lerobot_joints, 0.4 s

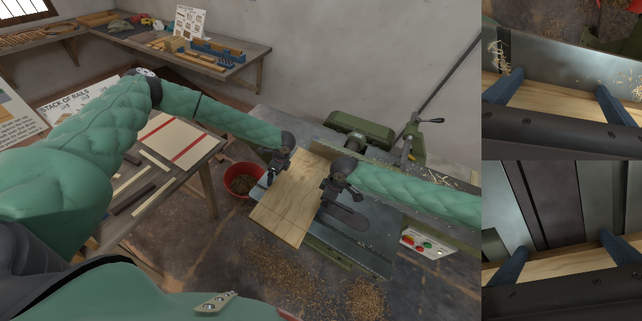R joints 60 50 -89 114 62 -79 -3, 624 -203 851, -1 -1 -100, -94 34 0, 110. L joints 81 26 -113 99 76 -65 -32, 702 14 851, 0 1 -100, 94 -34 -1, 110. Torso joints 825. Base. Head 16 49. Camera 137 18 1581, 63 18 -76, 27 -96 0
{"right_j1.pos": 59.6, "right_j2.pos": 49.6, "right_j3.pos": -89.0, "right_j4.pos": 113.8, "right_j5.pos": 62.2, "right_j6.pos": -79.0, "right_j7.pos": -3.1, "right_grip.pos": 100, "left_j1.pos": 81.0, "left_j2.pos": 25.6, "left_j3.pos": -113.0, "left_j4.pos": 98.8, "left_j5.pos": 76.4, "left_j6.pos": -65.4, "left_j7.pos": -32.0, "left_grip.pos": 100, "t1.pos": 825.4, "forward.pos": 0.0, "left.pos": 0.0, "turn_left.pos": 0.0, "pan.pos": 15.9, "tilt.pos": 48.8}

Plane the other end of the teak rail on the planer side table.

{"right_j1.pos": 59.9, "right_j2.pos": 45.6, "right_j3.pos": -88.4, "right_j4.pos": 111.8, "right_j5.pos": 62.3, "right_j6.pos": -79.5, "right_j7.pos": -1.8, "right_grip.pos": 100, "left_j1.pos": 81.9, "left_j2.pos": 27.9, "left_j3.pos": -113.6, "left_j4.pos": 98.6, "left_j5.pos": 77.6, "left_j6.pos": -64.2, "left_j7.pos": -34.6, "left_grip.pos": 100, "t1.pos": 823.1, "forward.pos": 0.0, "left.pos": 0.0, "turn_left.pos": 0.0, "pan.pos": 15.8, "tilt.pos": 48.7}
